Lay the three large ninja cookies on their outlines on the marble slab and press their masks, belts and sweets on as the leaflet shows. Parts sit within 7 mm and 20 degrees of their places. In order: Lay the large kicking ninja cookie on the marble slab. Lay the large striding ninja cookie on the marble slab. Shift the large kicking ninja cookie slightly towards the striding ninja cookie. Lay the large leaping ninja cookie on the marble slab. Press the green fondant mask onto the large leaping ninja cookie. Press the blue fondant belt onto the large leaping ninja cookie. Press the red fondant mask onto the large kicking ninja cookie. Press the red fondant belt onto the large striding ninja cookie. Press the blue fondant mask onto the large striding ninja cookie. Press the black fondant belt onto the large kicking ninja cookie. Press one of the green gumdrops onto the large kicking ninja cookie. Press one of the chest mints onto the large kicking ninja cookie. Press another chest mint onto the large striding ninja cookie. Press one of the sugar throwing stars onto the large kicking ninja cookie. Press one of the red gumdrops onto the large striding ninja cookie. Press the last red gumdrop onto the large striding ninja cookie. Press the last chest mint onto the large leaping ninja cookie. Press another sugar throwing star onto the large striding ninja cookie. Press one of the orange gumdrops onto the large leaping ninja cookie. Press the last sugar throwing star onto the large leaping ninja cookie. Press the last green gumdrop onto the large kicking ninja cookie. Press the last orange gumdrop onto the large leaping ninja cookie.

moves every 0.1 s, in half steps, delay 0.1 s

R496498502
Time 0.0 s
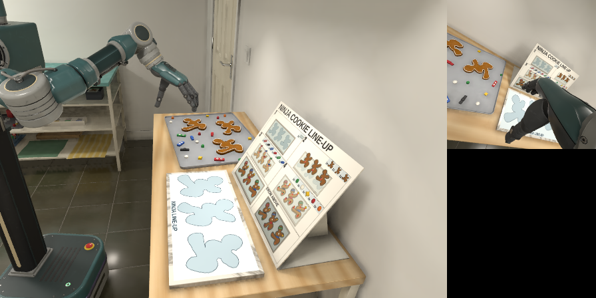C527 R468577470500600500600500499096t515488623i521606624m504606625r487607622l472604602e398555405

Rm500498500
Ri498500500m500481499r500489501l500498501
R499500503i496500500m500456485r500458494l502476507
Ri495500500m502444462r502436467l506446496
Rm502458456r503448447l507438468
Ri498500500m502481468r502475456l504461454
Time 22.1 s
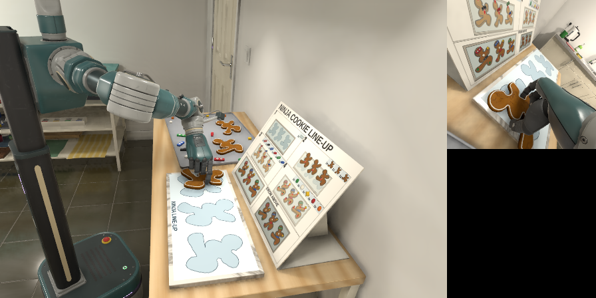C527 R492631453501600499539499408037t516511625i515580625m506545563r490543556l478542551e454552407

hold
Rt500504500i500496500
R496500500t501500500i500499500l500500499
R496498500t500499500i500501500
R496496502t500498500i500501500
R498494501t499498500i500502500
R498492501t500497500i500503500
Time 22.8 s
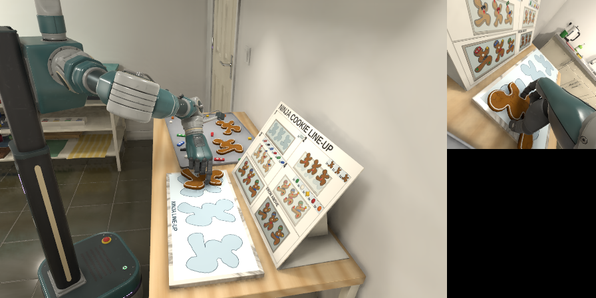C527 R492631453500600499539499408039t516509625i515582625m506545563r490543556l478542551e454552407

Rt499493500i500508500m500499504r500498503l501498502
Rt499494500m500498507r500499503l501498505
Rt499497500m500498508r500498506l500499504
Ri500502500m500500506r500500504l500499503
Rt500497500i500504500m500501504
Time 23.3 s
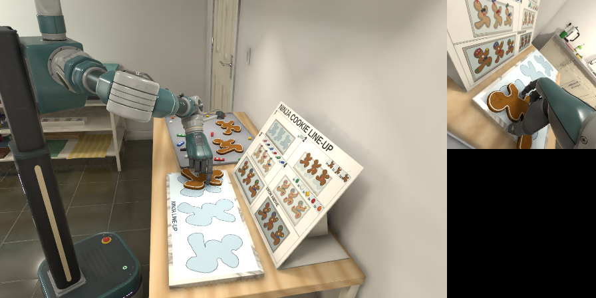C527 R492630453501600499539498408049t515502625i515590625m506543570r490542560l479540555e453551407

R496496502t500495500i500506500r500500502l500500502
R496492502m500500502r500500502l501500502
R498484501r500500502
R498474501r500500502l501500502
R499462503500496500500
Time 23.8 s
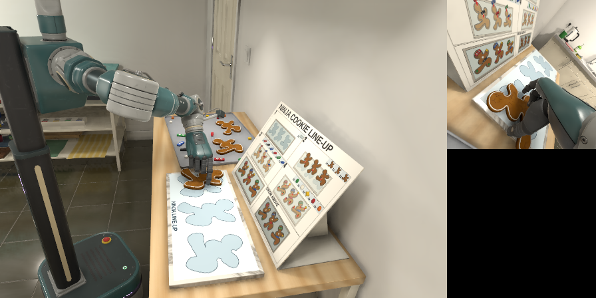C527 R492629453501600499539498408057t515498625i515596625m506544574r490541564l479539557e453551407

R498452505500494500500r500499501l500500502
R502448510500488500500r500499501e490482492
R506452517500482500500
R507464519500482500500
R505478515500484500500
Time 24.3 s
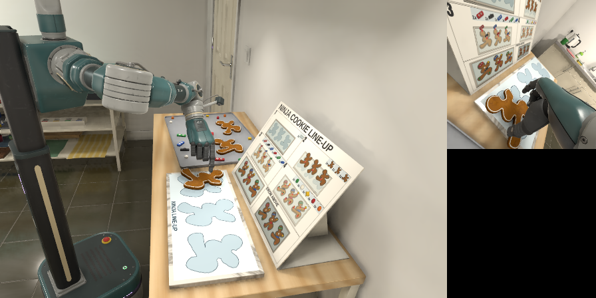C527 R493617455501600499546499411057t515498625i515596625m506543574r490540566l479539560e451546405

R503486512502488499500
R502490508502492499500
R500494504500496500500
hold
hold
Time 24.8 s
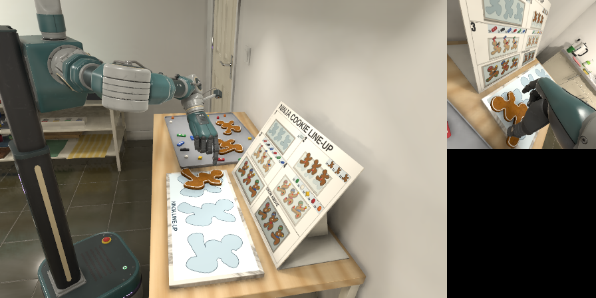C527 R494614458501600499554499416057t515498625i515596625m506543574r490540566l479539560e451546405

hold
B501504500
B502514501
B505529502
B507544504
B509555505
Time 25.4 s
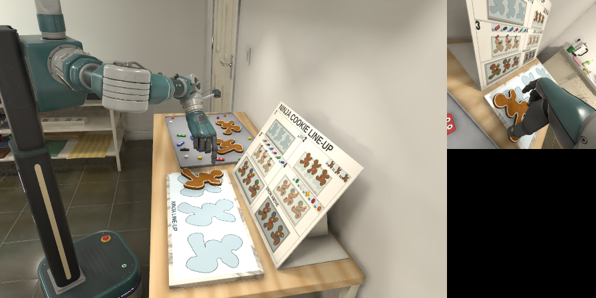C527 R492614462500600499555499416057t515498625i515596625m506543574r490540566l479539560e448546410

B510560505
B510560505
B509555504
B507546504
B505532503
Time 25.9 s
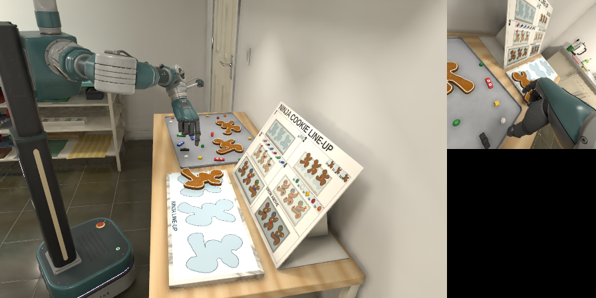C527 R476614491501600499556499417057t515498625i515596625m506543574r490540566l479539560e434546437

B503517502
hold
hold
hold
hold
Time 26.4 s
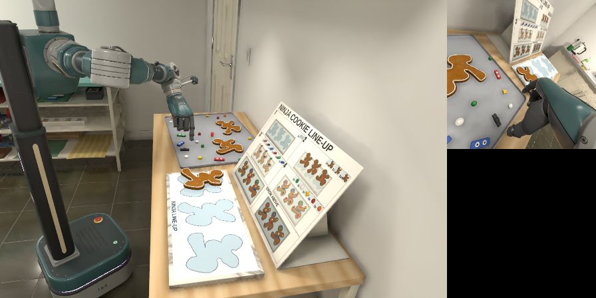C527 R472614498500600499557499418057t515498625i515596625m506543574r490540566l479539560e429546445

hold
hold
hold
hold
R498498501
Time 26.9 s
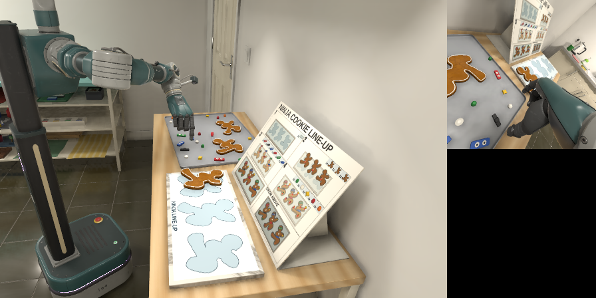C527 R471614498501600499557499418057t515498625i515596625m506543574r490540566l479539560e429546445

R501492506500494500500
R503486516500486500500
R507482525500476500500
R512480532500468500500
R517478541500460500500
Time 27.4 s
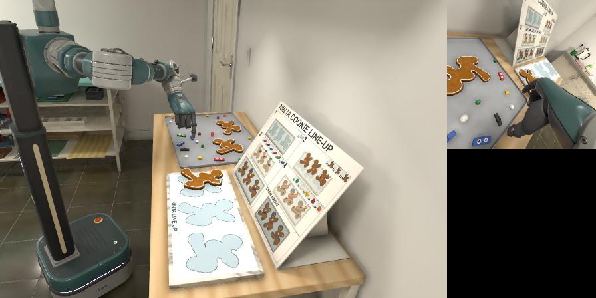C527 R473612501500600499564499423057t515498625i515596625m506543574r490540566l479539560e429547445

R522476552502454499500
R526476561502448499500
R531480567502442499500
R532484573502440499500
R533486577502440499500
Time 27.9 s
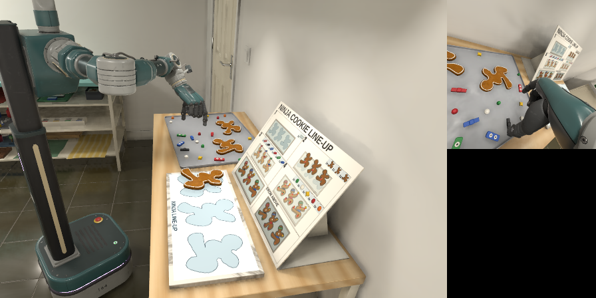C527 R479606515501600499590499457057t515498625i515596625m506543574r490540566l479539560e432551447

R539488583502440499500
R541490589502442499500
R544496594502444499500
R544500599502446499500
R544504601502452499500
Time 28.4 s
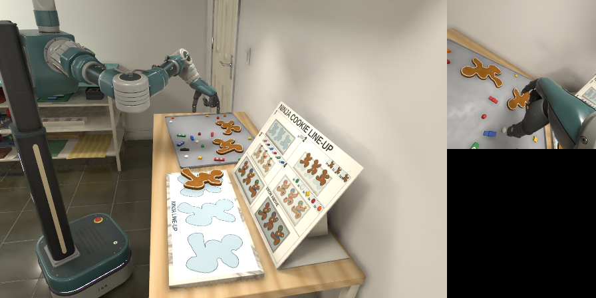C527 R490604536500600500600500508057t515498625i515596625m506543574r490540566l479539560e439566456

R544508601502458499500
R545516598501464497500e531546585
R545524596501472497500e527536587
R540536592502480499500
R536546583502486499500
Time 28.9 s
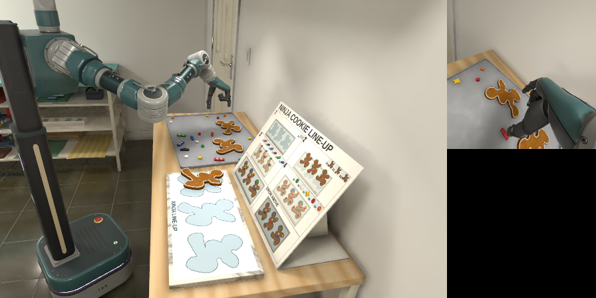C527 R503607562501600500590499543057t515498625i515596625m506543574r490540566l479539560e448580477

R527558563502490499500
R517564541
R507562521
R502554508
R499542503
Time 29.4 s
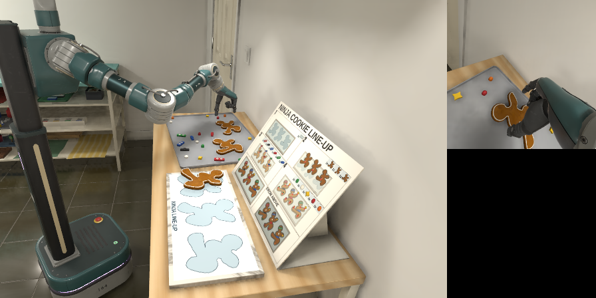C527 R510621577500600501587499550057t515498625i515596625m506543574r490540566l479539560e449587491

R496530502
R496516500
hold
hold
hold
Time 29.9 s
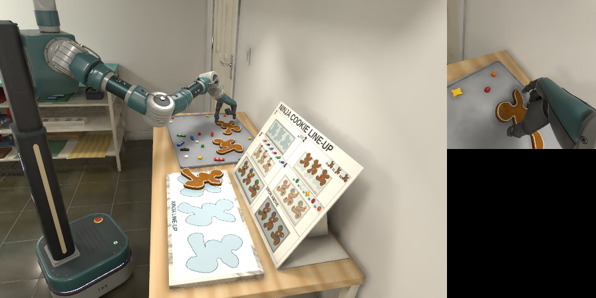C527 R510628577501600501587499550057t515498625i515596625m506543574r490540566l479539560e448590491

hold
R497486499
R498474496
R503470483
R507476468
R507496462
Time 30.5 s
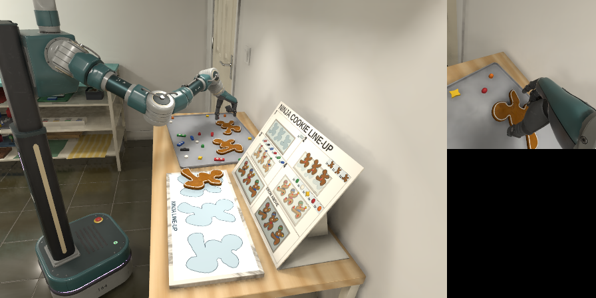C527 R511624575501600501587499550057t515498625i515596625m506543574r490540566l479539560e448589491

R505516469
R502526481
R499522494
R497512499
hold
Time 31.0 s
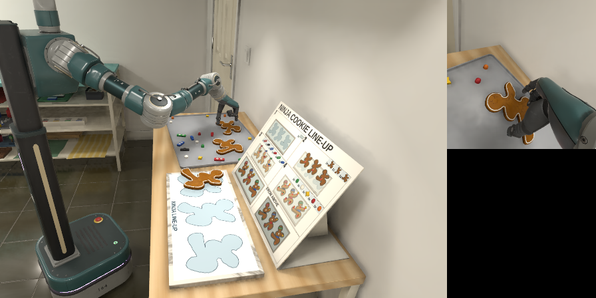C527 R512628569501600501587499550057t515498625i515596625m506543574r490540566l479539560e447588485

hold
hold
R497508499
R497518499
R497524499
R497522499
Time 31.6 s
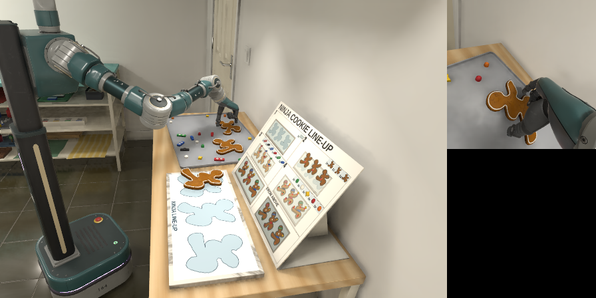C527 R512631569500600501587499550057t515498625i515596625m506543574r490540566l479539560e447589485

R497518499
R496514500
hold
hold
hold
Rt501501499i500497500
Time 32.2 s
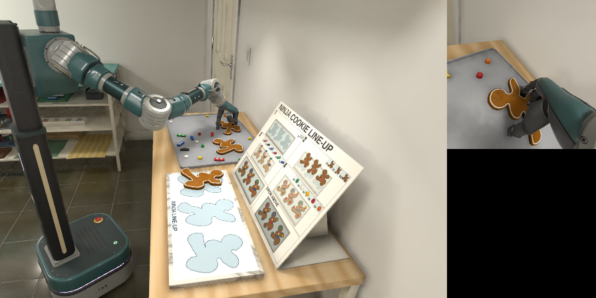C527 R512634569500600501587499550057t514497624i515596625m506543574r490540566l479539560e446591485

Rt501503500i500494500
Rt501504500
Rt500507500i500493500
R497504499i500493500
Rt500506500i500493500
Rt500507501i500493501
Rt500507501i500492501
hold
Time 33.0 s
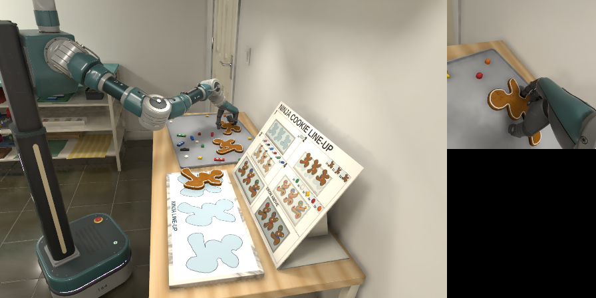C527 R512634569501600501587499550048t515503624i515588625m506543574r490540566l479539560e446591485

Ri500495500
Ri501496500
Ri501496500
Ri500495500
Ri500495500
hold
Ri500495500
Rt501499500
Ri501495500
Ri501495500
hold
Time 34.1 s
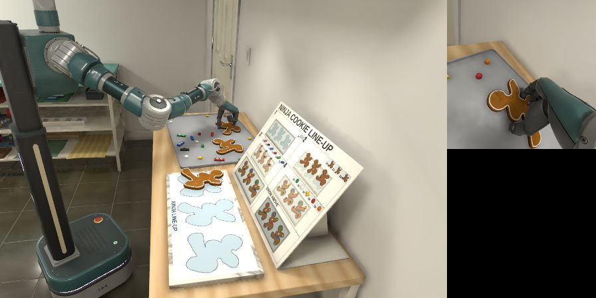C527 R512634569501600502587498550042t515504625i515580625m506543574r490540566l479539560e446591485

Rt500499500i500495500
Ri500495500
Ri500495500
Ri500495500
Ri500494500
Ri501494500
Ri501494500
Ri501493500
hold
Ri500497499
Rt500505500i501493499m500500499r500500499l500500499
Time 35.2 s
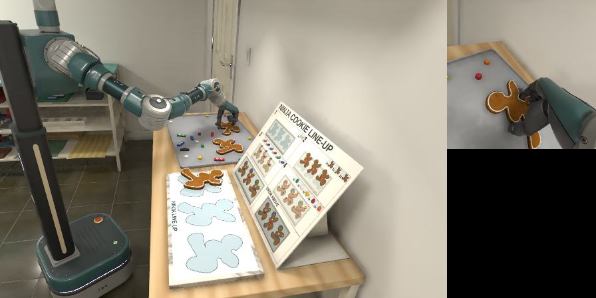C527 R512634569502600502587498550042t515503625i515576626m506543574r490540566l479539560e446591485

Rt500510500i501489498m500500497r500500497l501500497
Rt500511500i501489498
Ri501488498m500500497r500500497
Rt501510500m500500497r500500497l501500497
Rm500500497
Rm500500497r500500497
